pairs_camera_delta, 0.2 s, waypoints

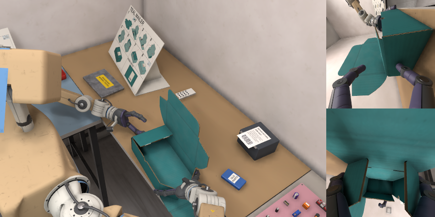R 48 270 1171, -33 -4 94, -88 36 -30, 126, tips 0 -83 139, 0 85 138. L -74 75 1274, 85 33 -42, 9 69 71, 72, tips 0 45 146, 0 -43 146. Base. Camera 1019, 3 -73 -68

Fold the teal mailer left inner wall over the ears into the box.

R: position x=-3 y=-1 z=+3 rotation rx=+0.2 ry=-0.1 rz=-0.6 thumb thumb_x=+0 thumb_y=+17 thumb_z=+7 index index_x=+0 index_y=-26 index_z=+10 | L: position x=+8 y=+10 z=-5 rotation rx=+6.7 ry=-1.3 rz=+6.0 grip=-9 thumb thumb_x=+0 thumb_y=-5 thumb_z=+0 index index_x=+0 index_y=+4 index_z=+0
